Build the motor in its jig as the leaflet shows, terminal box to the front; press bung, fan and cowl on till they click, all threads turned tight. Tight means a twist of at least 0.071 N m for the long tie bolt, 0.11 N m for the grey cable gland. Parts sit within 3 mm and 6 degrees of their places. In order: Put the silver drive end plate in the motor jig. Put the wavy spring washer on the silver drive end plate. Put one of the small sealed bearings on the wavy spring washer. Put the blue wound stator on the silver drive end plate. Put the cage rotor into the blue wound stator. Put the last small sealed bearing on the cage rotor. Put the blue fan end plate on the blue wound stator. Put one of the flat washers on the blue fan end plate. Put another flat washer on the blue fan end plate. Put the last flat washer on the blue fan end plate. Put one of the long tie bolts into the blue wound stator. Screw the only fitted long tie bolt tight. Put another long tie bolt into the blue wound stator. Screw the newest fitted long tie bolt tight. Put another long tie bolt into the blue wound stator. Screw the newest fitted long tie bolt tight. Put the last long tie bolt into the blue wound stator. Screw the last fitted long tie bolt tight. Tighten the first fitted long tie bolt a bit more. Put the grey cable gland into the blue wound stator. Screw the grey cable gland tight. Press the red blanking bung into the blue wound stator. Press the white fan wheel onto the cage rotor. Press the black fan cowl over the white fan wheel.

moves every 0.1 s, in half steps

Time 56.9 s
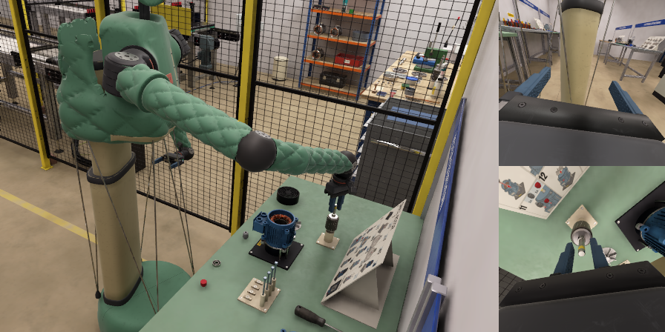C528 R600717572500600500415500448031e509619495 L395758717449496414415511551110e367653799

R498502499
hold
hold
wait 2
R497474497
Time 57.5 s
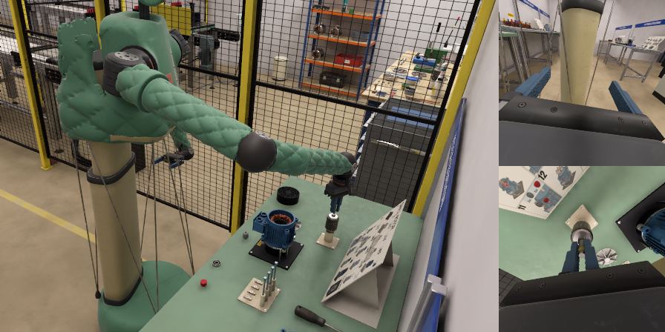C528 R600718573500600500415500447011e509619495 L395758717449496414414511551110e367653799

R497448497
R499418497e506458496
R494404498
R475396492
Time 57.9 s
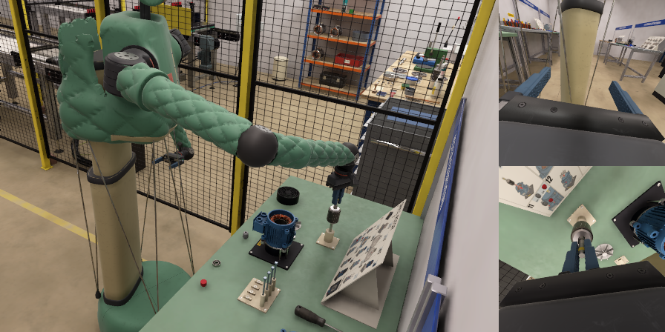C528 R600705572500600500415500447011e509611492 L395758717449496414414511551110e367653799

R451392484
R428400475
R409416468
R398430465e444466433
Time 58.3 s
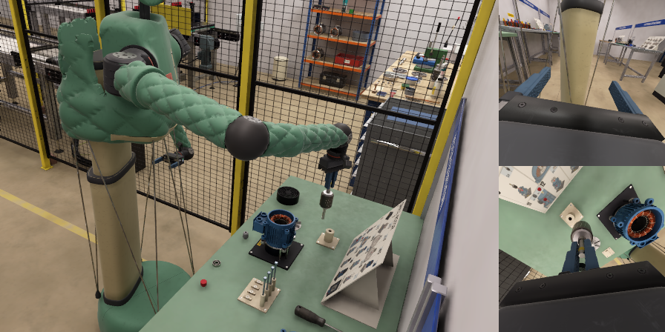C528 R586686568500600500415500447011e500602479 L395758717449496414414511551110e367653799

R392434463e439464434
R390442462e436470437
R388448462e429474435
R384458462e425480438
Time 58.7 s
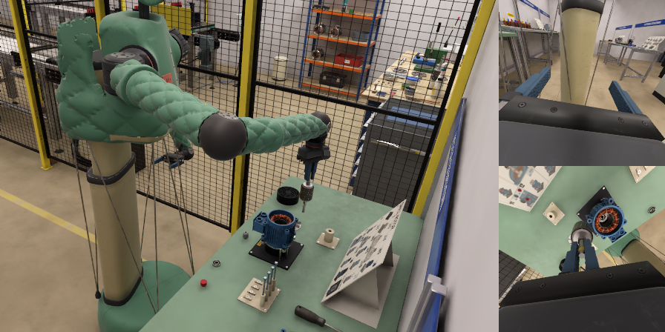C528 R563675560500600500415500447011e485595464 L395758717449496414414511551110e367653799

R386472463
R411510469
R445550480
R474574489
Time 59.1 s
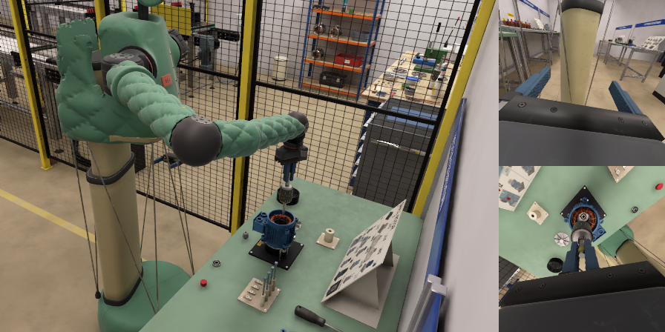C528 R545677554501600500415500447011e472596455 L395758717449497414414511551110e367653799

R492572498
R498556499e511524510
R496538501e508516507
R496514501e505508504
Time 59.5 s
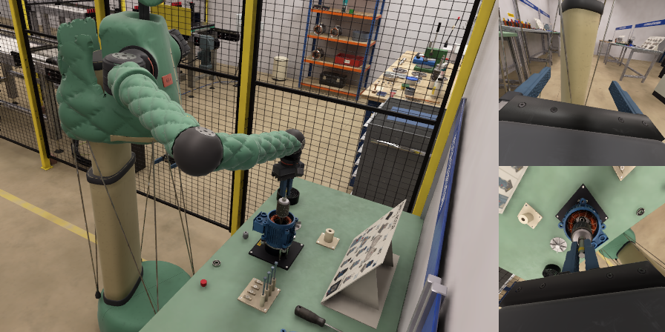C528 R545691554500600500415500447011e473602456 L396758717449496414415510551110e367653799

R494498498e505502504
Re505498504
hold
R498494499
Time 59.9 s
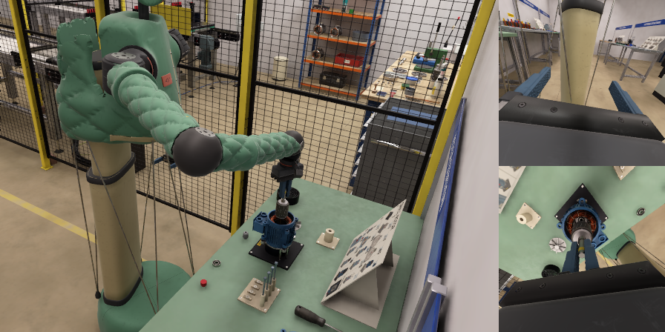C528 R544692554500600500415500447011e473602456 L395758717449496414415511551110e367653799

R498504499
R499512497500498500500
R499518497
R497518497
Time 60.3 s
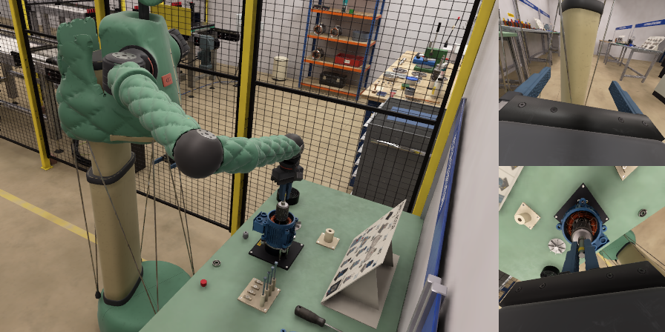C528 R545696554500600500415500447011e474604456 L395758717449496414414511551110e367653799

R496520499
R496526499
R498536499
R498548499e513524513
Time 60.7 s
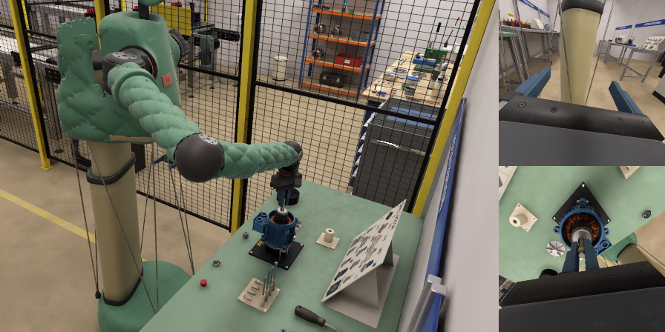C528 R545703554500600500415500447011e474608457 L395758717449496414415511551110e367653799

R498548499e513522513
R497542497e511522512
R496530499e508518509
R496520499e506512506
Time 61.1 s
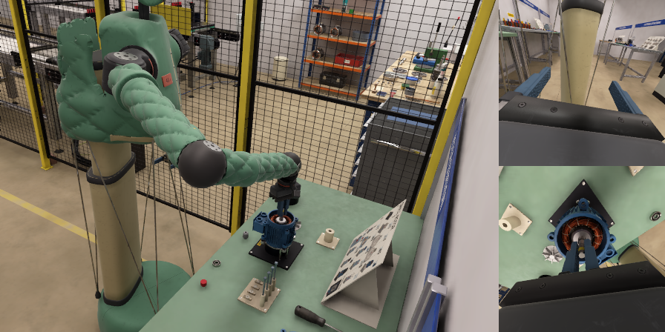C528 R545714554500600500415500447011e476612459 L395758717449496414415511551110e367653799

R496506499e506506506
Re505500504
hold
hold
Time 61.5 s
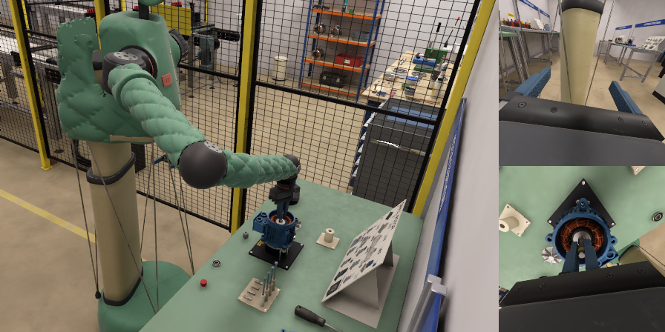C528 R544715554500600500415500447011e476613459 L395758717449496414415511551110e367653799

R499498497500500500515
hold
hold
hold
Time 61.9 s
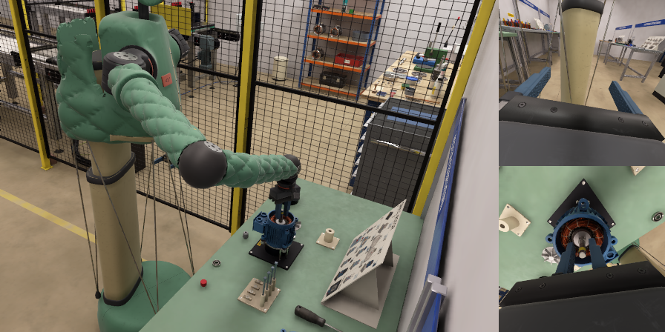C528 R545715554500600500415500447026e476613459 L395758717449496414415511551110e367653799

R496500499
hold
hold
hold
R498474499
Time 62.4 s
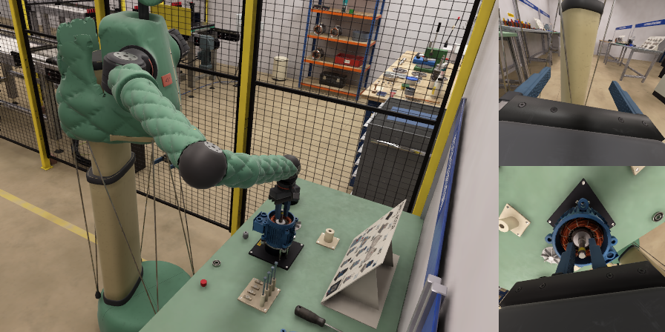C528 R544716554500600500415500447026e476613459 L395758717449496414415511551110e367653799

R497448497500500500503
R484428491
R465430484500500500509
R433464472e450478465
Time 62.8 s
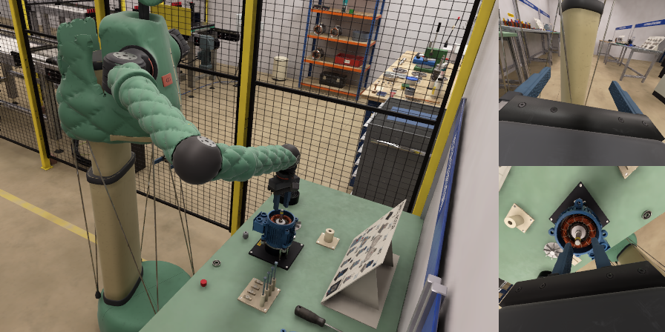C528 R541703553500600500415500447035e472607455 L395758717449496414415511551110e367653799

R406508459500500500507e430494456
R395540453e423510458
R397554454500502500505e424516463
R400564457
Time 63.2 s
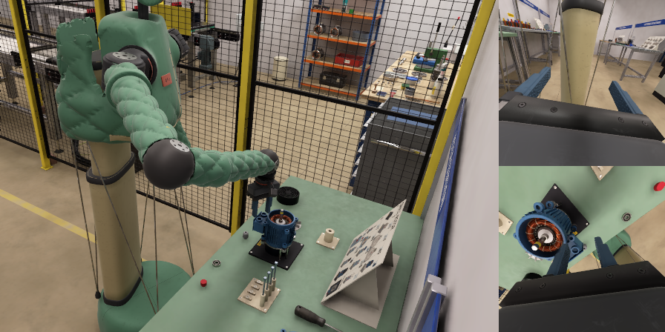C528 R521709544501600500415500447047e456608447 L395758717449497414414511551110e367653799

R404568458
R407568462
R405572461
R409576462
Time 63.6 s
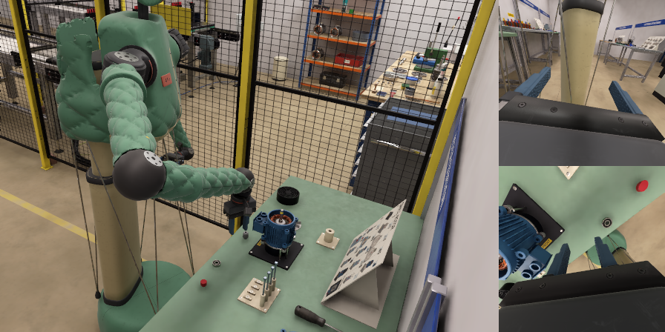C528 R501724535500600500415500447047e440613441 L395758717449497414414511551110e368653799

R421574466e450516486
R431574471e466518493
R450564478e480518498
R469552486e493518502
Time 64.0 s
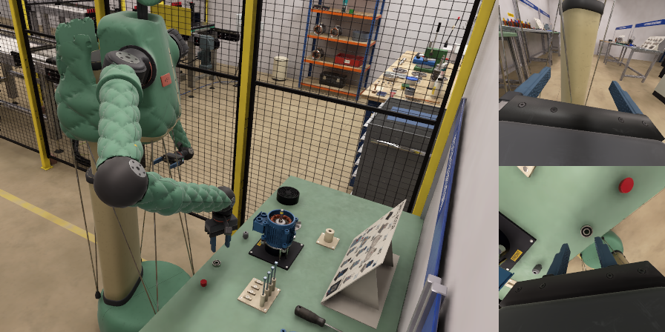C528 R487740529500600500415500447047e432617440 L395758717449497414414511551110e368653799

R483538494e503514503
R492520499
hold
hold
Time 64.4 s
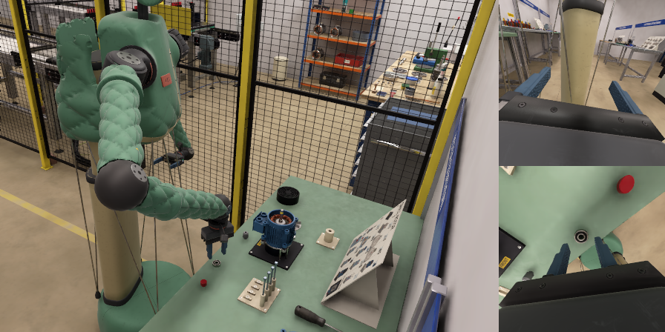C528 R485745529500600500415500447047e432619440 L395758717449497414415511551110e368653799

hold
hold
hold
R499498502
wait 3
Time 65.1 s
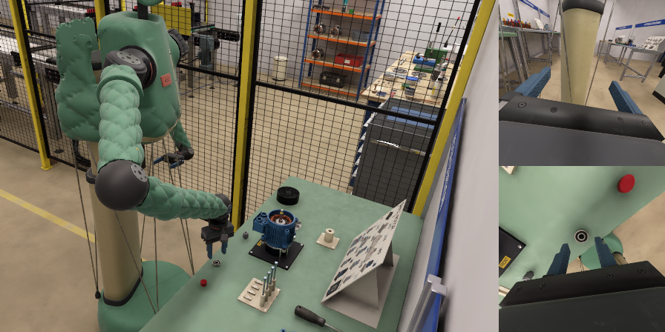C528 R486745529500600500415500447047e432619440 L395758717449497414415511551110e368653799

R499514502
R501528503
R501538503
R499538502
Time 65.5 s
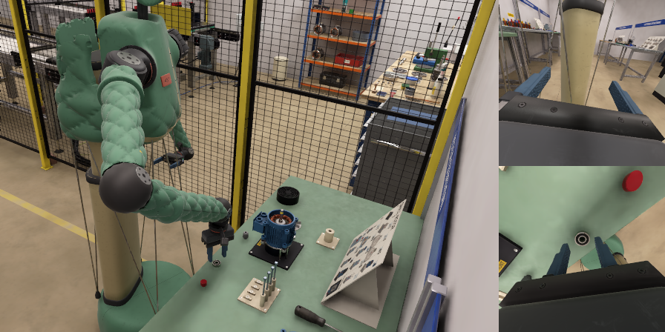C528 R486751529500600500415500447047e435622441 L395758717449497414415511551110e368653799

R498534499
R496524499500500500460
R498512499500500500460
R499502502501500498460
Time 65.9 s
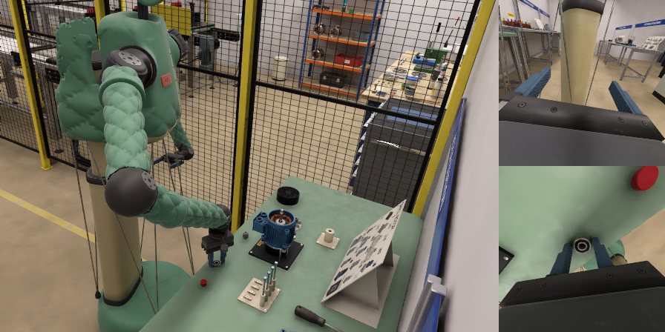C528 R486756529500600500415500447031e437625443 L395758717449497414415511551110e368653799

R497498501501500498469
R498498499500500500500
hold
hold
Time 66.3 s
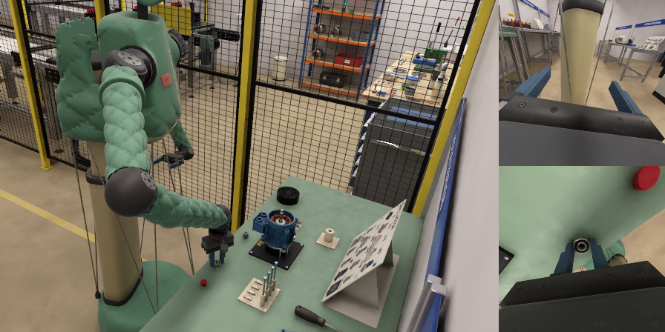C528 R486756529500600500415500447030e437625443 L395758717449497414414511551110e368653799

hold
hold
R501470503
R509442505e496472492
R527414513e504462493
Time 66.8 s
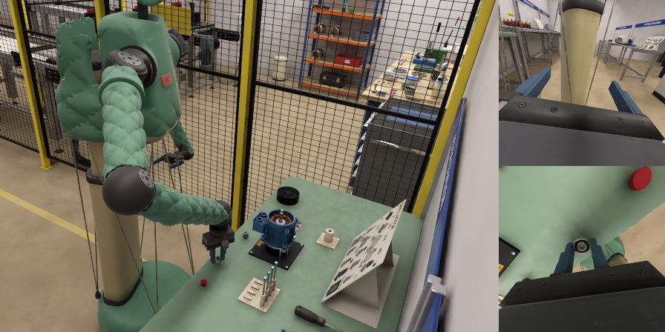C528 R487751530500600500415500447030e436622442 L395758717449497414415511551110e368653799

R548400522e516464497
R569394529e531466502
R581398535e551468510
R588404539
